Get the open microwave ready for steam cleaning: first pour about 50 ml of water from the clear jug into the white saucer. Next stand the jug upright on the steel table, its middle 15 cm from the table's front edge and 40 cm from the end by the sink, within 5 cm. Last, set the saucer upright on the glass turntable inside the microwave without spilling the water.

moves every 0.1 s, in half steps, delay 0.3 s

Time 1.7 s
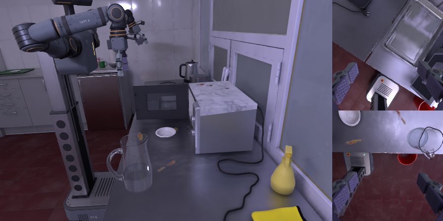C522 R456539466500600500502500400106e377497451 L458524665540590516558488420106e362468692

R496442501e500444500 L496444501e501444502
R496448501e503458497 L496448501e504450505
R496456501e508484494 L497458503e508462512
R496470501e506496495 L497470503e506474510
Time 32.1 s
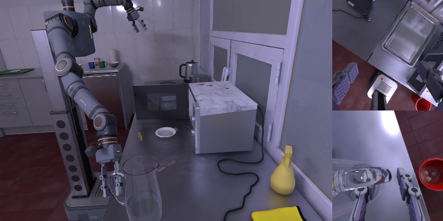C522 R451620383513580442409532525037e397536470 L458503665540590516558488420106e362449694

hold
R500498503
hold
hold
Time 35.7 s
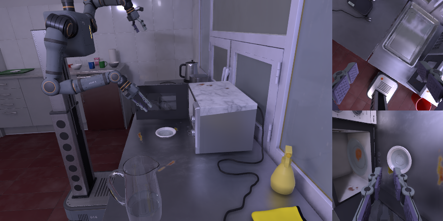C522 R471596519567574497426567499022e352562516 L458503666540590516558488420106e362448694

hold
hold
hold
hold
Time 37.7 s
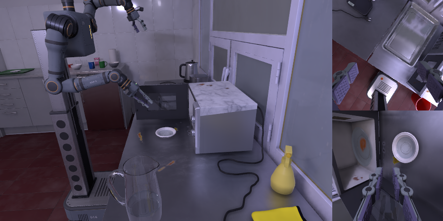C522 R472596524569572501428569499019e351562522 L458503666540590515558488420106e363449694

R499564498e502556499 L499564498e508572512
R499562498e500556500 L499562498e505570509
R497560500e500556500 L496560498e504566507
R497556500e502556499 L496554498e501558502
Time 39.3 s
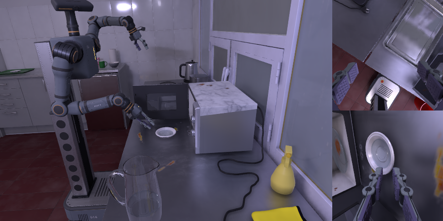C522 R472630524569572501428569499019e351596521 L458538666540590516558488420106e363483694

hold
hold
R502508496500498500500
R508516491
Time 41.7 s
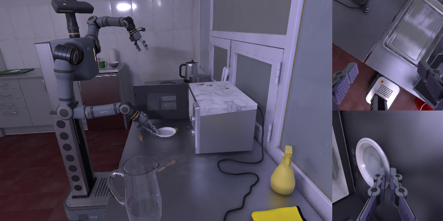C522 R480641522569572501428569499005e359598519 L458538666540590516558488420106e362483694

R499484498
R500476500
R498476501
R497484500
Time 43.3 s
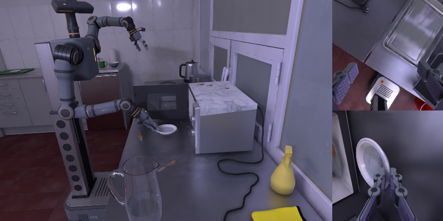C522 R483635523569573501428569499005e362599519 L458538666541590516558488420106e362483694

R595446522503498503500
R603452525
R609462523
R612470521
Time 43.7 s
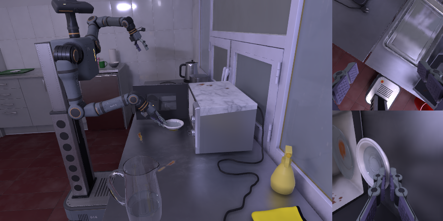C522 R496627526567574502426567499005e377599523 L458538666541590516558488420106e362483694

R613478519
R614484516
R613490512
R604496509500502497500
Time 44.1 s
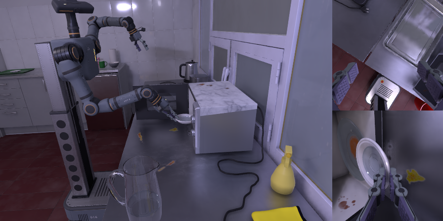C522 R514622530566575503425566499005e397595526 L458538666541590516558488420106e362483694

R593500505
R582508501
R574512500
R564516498
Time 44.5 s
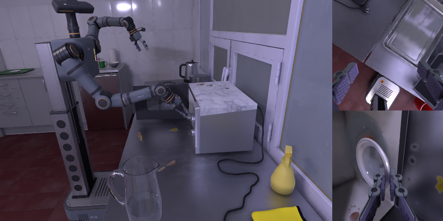C522 R533622532566575502425566499005e414587528 L458538666541590516558488420106e362484694

R556516497
R540512498
R527508498
hold
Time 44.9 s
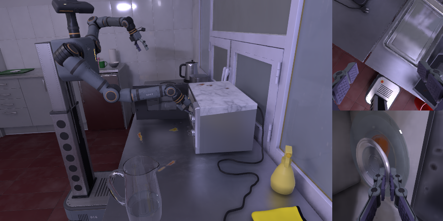C522 R545624532566575502425566499005e425577527 L458538666541590516558488420106e362484694

R503500497
hold
hold
hold
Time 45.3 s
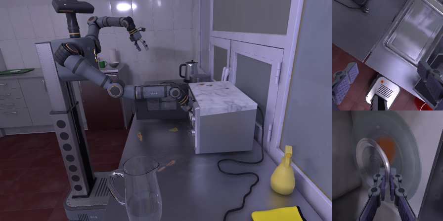C522 R548626532567574502425567500005e429573527 L458538666540590516558488420106e362484694

hold
hold
R497500500
R497504500
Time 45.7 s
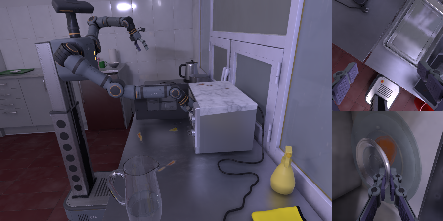C522 R548626532567574502426567500005e429573527 L458538666540590515558488420106e362484694

R497508500
R497508500
R496510498
R496510498501500502512
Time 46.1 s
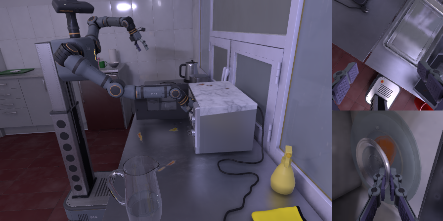C522 R549627532567574502426567500005e430572527 L458538666540590515558488420106e362484694

R496510498
R499496498500500500500
hold
R499490498
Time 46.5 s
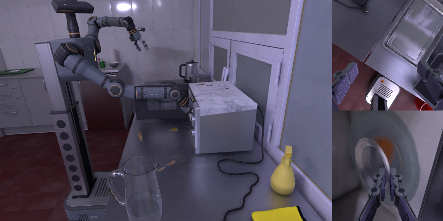C522 R549628532567574503426567500006e430572527 L458538666541590515558488420106e362484694

hold
hold
hold
hold
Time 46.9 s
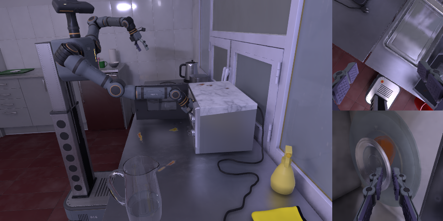C522 R549628532567574502426567500018e430572527 L458538666540590516558488420106e362484694

R492490499
R480480498
R462466498
R442456497
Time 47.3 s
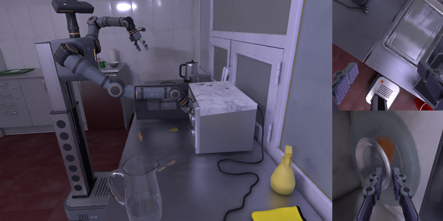C522 R549627532567574502426567500018e429573527 L458538666540590515558488420106e362484694

R414458497
R390466497
R372474498
R368478496500500500540
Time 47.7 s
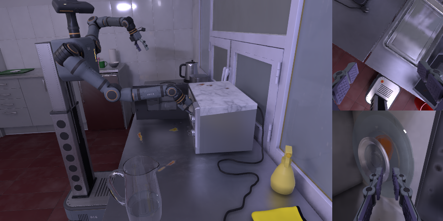C522 R541621532568574502426568500018e421582527 L458538666540590515558488420106e362484694

R374480497500500500540
R387484496498500501540
R412488496500500503540
R439492496500500503540
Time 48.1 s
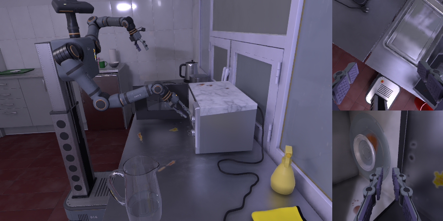C522 R520617532568573503427568500018e402593528 L458538666540590515558488420106e362483694

R466496497501500502540
R483498499500500500540
R493498498500500500540
R496498498500500500528
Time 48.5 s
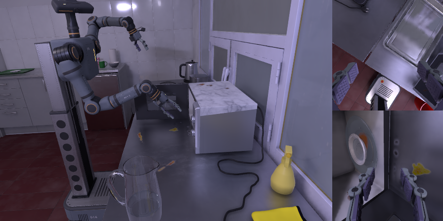C522 R508615532568574502426568500064e392597529 L458538666540590515558488420106e362483694

hold
R499498498
hold
hold
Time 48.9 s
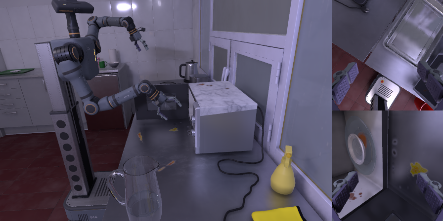C522 R508615532568574502426568500106e391597529 L458538666540590515558488420106e362483694

hold
hold
hold
hold
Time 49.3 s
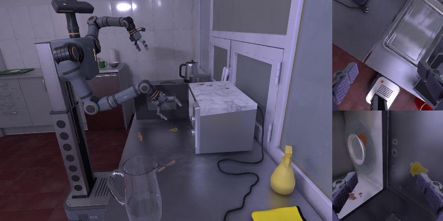C522 R508615532568574503426568500106e391597529 L458538666540590515558488420106e362483694

hold
hold
hold
hold
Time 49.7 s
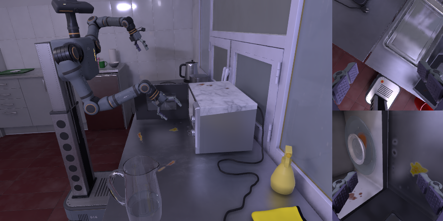C522 R508615532568574503426568500106e391597529 L458538666540590515558488420106e362483694

hold
hold
hold
hold
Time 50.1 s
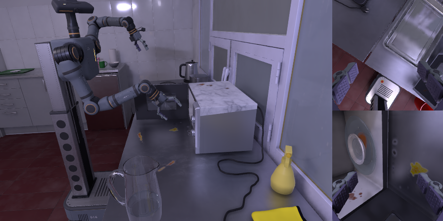C522 R508615532568574503426568500106e391597529 L458538666540590515558488420106e362483694

hold
hold
hold
hold
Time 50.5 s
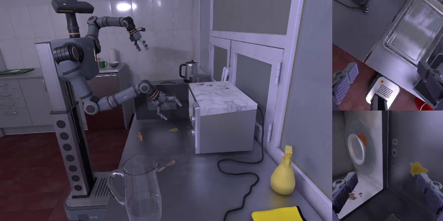C522 R508615532568574503426568500106e391597529 L458538666540590515558488420106e362483694

done
